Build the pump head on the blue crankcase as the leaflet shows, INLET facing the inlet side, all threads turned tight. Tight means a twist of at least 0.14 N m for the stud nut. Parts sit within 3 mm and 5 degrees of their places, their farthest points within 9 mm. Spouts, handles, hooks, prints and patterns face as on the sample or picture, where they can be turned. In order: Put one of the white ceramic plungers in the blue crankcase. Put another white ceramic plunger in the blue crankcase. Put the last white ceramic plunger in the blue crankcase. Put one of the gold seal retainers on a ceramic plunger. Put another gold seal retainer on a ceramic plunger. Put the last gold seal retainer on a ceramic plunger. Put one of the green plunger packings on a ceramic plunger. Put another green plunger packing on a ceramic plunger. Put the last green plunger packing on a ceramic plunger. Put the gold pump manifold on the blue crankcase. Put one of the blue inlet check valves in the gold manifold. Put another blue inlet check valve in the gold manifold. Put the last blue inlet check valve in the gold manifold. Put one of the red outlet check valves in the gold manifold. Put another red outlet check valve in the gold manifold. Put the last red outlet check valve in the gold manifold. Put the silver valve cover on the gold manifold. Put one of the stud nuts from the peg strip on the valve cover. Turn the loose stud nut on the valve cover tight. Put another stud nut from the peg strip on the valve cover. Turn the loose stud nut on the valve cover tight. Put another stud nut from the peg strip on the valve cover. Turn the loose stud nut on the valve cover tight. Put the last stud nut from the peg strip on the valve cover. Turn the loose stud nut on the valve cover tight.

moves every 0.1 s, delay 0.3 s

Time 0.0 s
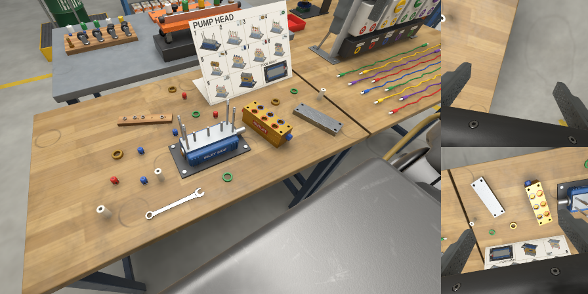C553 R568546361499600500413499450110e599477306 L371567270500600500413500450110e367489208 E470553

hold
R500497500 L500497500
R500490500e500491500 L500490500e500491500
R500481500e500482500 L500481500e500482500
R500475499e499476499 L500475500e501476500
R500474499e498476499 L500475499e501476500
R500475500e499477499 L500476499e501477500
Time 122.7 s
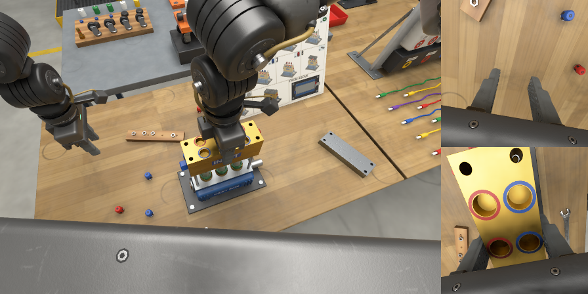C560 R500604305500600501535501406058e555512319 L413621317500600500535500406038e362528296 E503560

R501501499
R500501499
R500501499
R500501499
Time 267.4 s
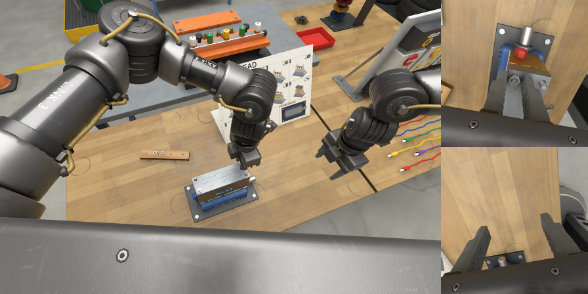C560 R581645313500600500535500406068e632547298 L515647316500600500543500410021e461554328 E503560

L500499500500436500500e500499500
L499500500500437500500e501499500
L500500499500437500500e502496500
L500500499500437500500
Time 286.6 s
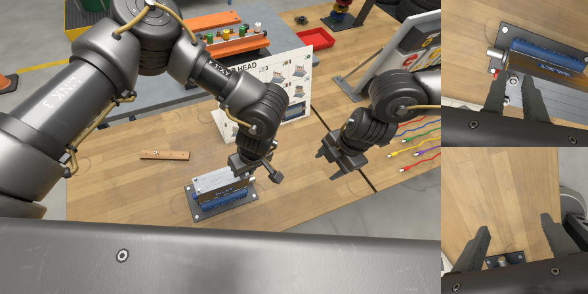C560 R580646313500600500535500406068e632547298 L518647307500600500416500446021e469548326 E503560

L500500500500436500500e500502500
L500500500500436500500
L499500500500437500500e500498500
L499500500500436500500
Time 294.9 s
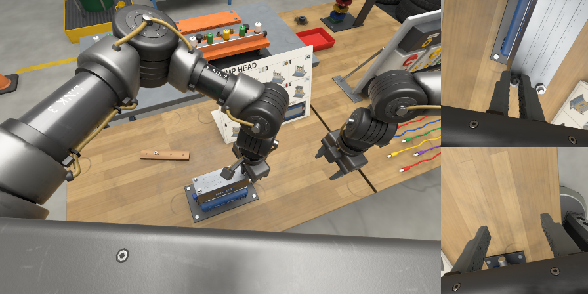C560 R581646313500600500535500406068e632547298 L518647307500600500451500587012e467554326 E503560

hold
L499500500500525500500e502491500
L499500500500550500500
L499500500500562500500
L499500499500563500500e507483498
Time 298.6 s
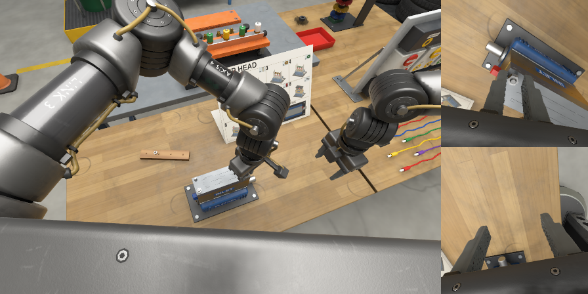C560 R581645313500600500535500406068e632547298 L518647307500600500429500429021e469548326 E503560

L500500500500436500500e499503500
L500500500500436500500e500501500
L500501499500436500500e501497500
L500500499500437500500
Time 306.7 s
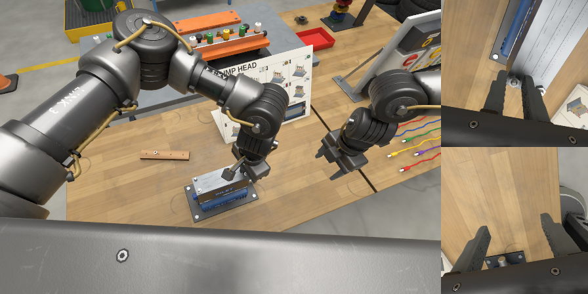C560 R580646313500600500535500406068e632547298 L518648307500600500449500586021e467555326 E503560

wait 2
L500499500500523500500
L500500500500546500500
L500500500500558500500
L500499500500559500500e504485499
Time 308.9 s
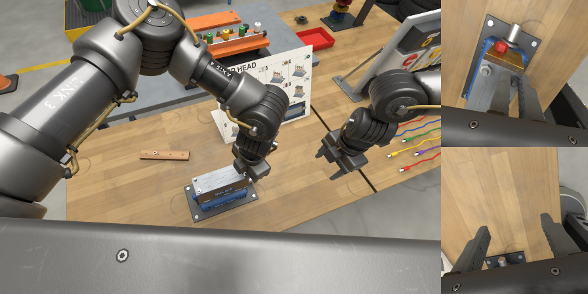C560 R580646313499600500535500406068e631547297 L519648307500600501543500410012e469547325 E503560

L497499499500537501500
L497499500500536501500e501499500
L497499500500535501500e498504501
L497499500500535501500
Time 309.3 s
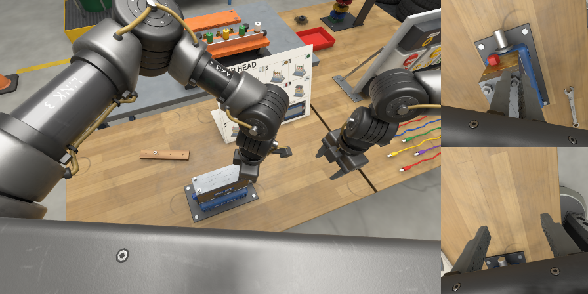C560 R580645313499600500535500406068e632547298 L519648307500600501474501403012e469547326 E503560

L497499500500535501500
L497500500500534501500
L499500500500500500500
hold
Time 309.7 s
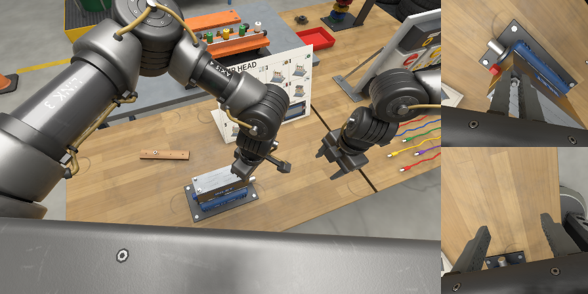C560 R580645313499600500535500406068e632547298 L519647307500600500430500428012e469547326 E503560

hold
hold
hold
L499500500500499500510
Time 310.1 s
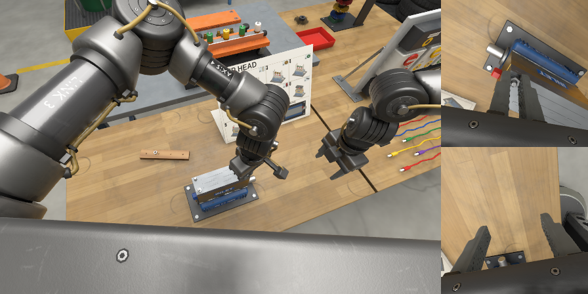C560 R580645313499600500535500406068e632547298 L519647307500600500421500438012e470546326 E503560

L499500500500499500509
hold
hold
hold
L500496500
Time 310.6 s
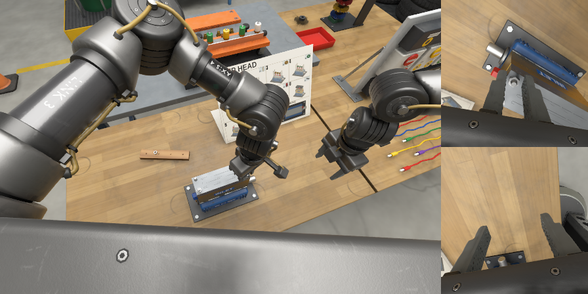C560 R580645313500600500535500406068e632547298 L519648307500600500422500438022e470546326 E503560

L500490500
L498483500500498500500
L496478501500495500500
L489480504500488500500
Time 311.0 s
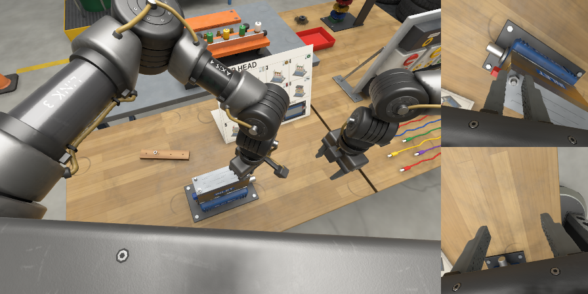C560 R580645313500600500535500406068e632547298 L519647307500600500422500437021e470546326 E503560

L480485509500478500500
L471493513500468500500
L466498515499462500500
L463503516499459500500
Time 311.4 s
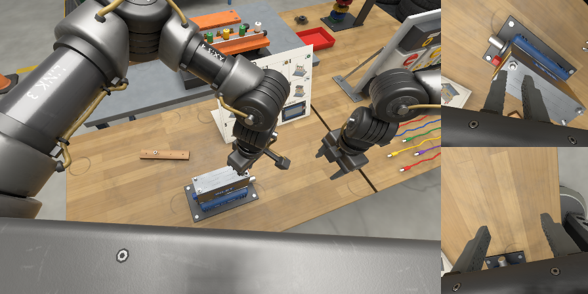C560 R580645313499600500535500406068e632547298 L516639308501600500430501428021e467540327 E503560

L463506516500459500503
L463508516500459501500
L463509515500459501500e463507504
L463510515500459500500
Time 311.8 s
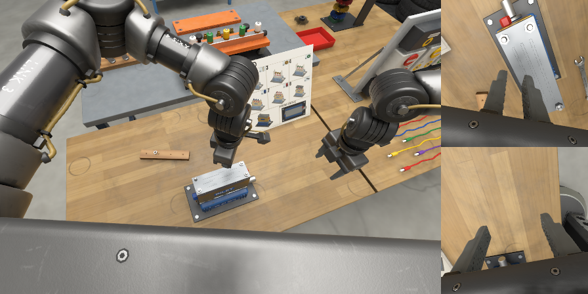C560 R581645313500600500535500406068e632547297 L502638314501600500477500403021e452541331 E503560

L462511516500458500500
L463512516500458500500
L463513516500458500500
L464513516500459500500
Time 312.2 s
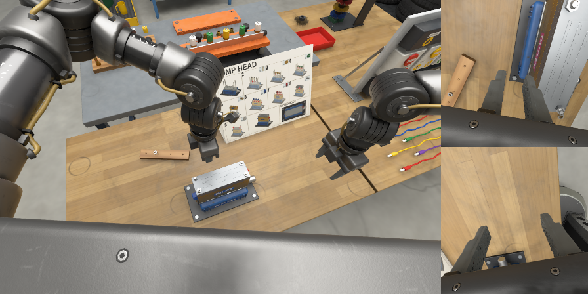C560 R580645313499600500535500406068e632546298 L487642321500600500535500406024e436545333 E503560

L464514515500459500500
L463516516500459500500
L463517516500459500500e468511491
L463517516500458501500
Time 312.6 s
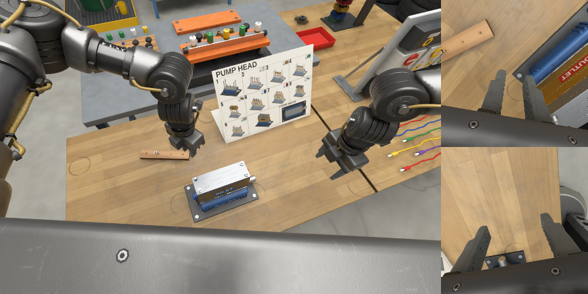C560 R581645313500600500535500406068e632546298 L472647327500600500581500442024e419550331 E503560

L463518516500458501500
L463520516500459500500
L463521516501459500500
L464522515501460500500
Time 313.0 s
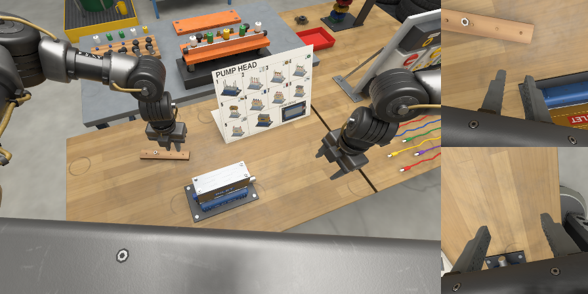C560 R581645313500600500535500406068e632547298 L457655334500600500600500498024e405556328 E503560

L465523514500461500500
L470524513500466500500
L474524512500471500500
L483521508501480500500e496511495
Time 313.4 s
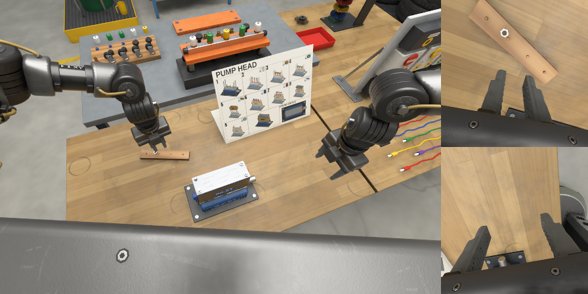C560 R581645313500600500535500406068e632547298 L442663340500600500585500553024e394563322 E503560

L490517504501489500500e499508497
L496511501500495500500
hold
hold
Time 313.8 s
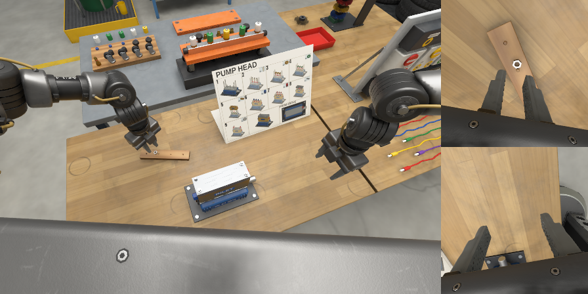C560 R581645313500600500535500406068e632547298 L432673344500600500560500580024e389569318 E503560

L500500500
L500504501501502500500
L501510501501503500500
L502516502500504501500
L502519503500505501500
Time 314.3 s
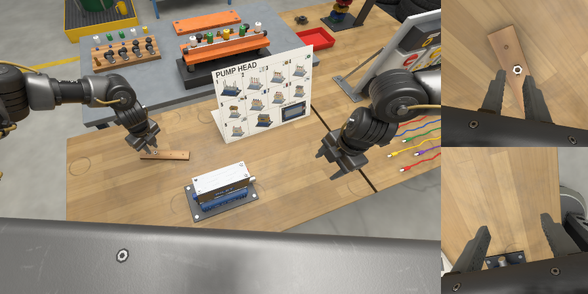C560 R581645313500600500535500406068e632547298 L432675345500600500558500581024e389571318 E503560

L502517503
L500513501
L500507499
hold
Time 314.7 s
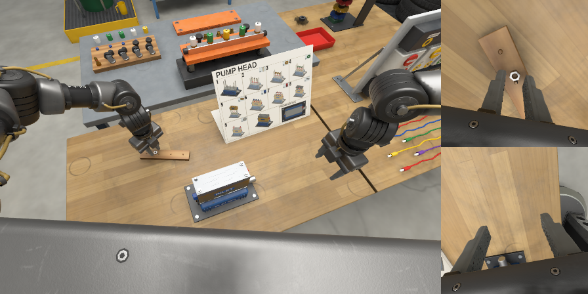C560 R581645313500600500535500406068e632547298 L432681346500600500563500578024e392574318 E503560

hold
hold
L500500501500500500476
hold
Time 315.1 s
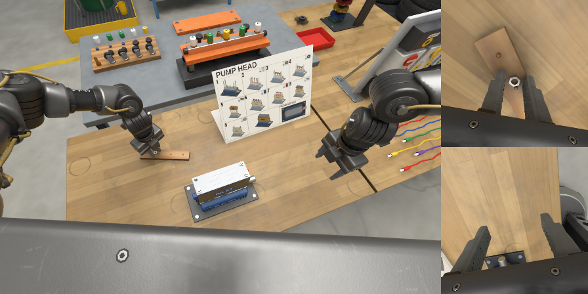C560 R581645313500600500535500406068e632547298 L432684346500600501563500577024e393576318 E503560

hold
hold
hold
hold
L500494499
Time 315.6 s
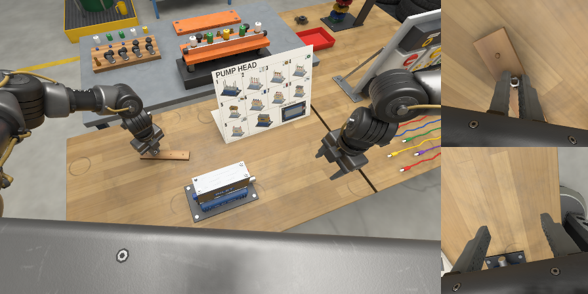C560 R581645313500600500535500406068e632547298 L432684346500600501563500577012e393576318 E503560

L501488499
L503480497500498500500
L506473494500495500500
L514467487500490500500
L522464480500484500500
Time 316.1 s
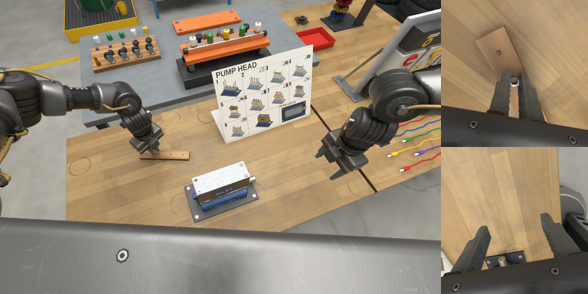C560 R581645313500600500535500406068e632547298 L433681346500600501563500577012e393575318 E503560

L529463473499479500500e505485507
L534462469499475500500e511485510
L537464467499473500500e522477516
L538465466500472500500e530467520
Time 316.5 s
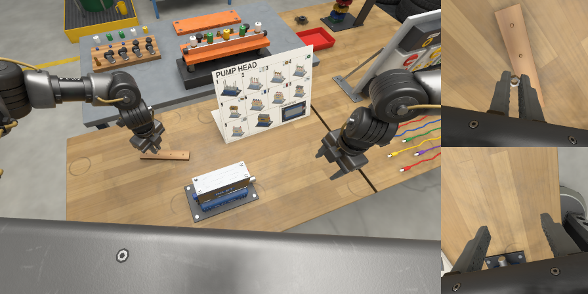C560 R581645313500600500535500406068e632547298 L439668339500600501549499587012e390570319 E503560

L538468465499472500500e538463521
L539469463499471500500e543467519
L539472463499471500500e550471516
Re500499501 L538476465499472500500e551473513
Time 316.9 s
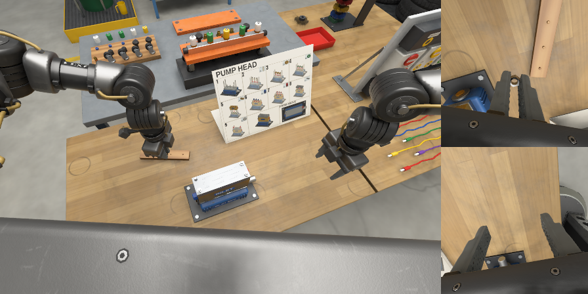C560 R581645313500600500535500406068e632546298 L454652326500600502513498599012e398560324 E503560

Re500501500 L533482469499475500500e547481509
Re499501500 L529487472499478500500e542490505
L525494477500481499500e536497503
L520501482500485499500e533497501
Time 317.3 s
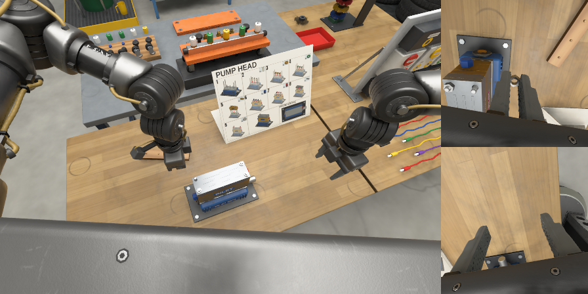C560 R580645313500600500535500406068e632546298 L469642312499600501474499597012e417548331 E503560

L512506488500490500500e522498501
L506508494499495500500e514500500
L502506498e506501500
L500504499e502502500
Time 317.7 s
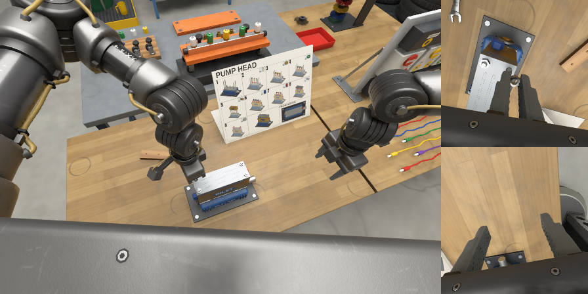C560 R580645313500600500535500406068e632547298 L479641304500600501452499588012e432545333 E503560

hold
hold
hold
L500501501
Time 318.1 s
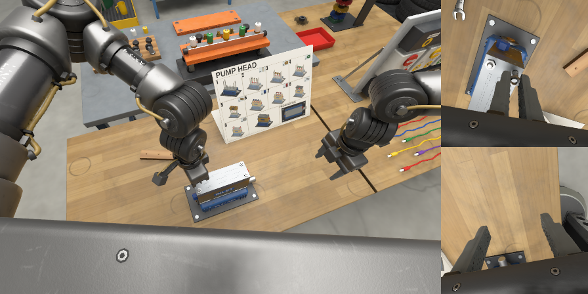C560 R581646313500600500535500406068e632547298 L480643303500600500449500586012e436545333 E503560

L499503501
L499505502
L499506501
L499506500
L500506499
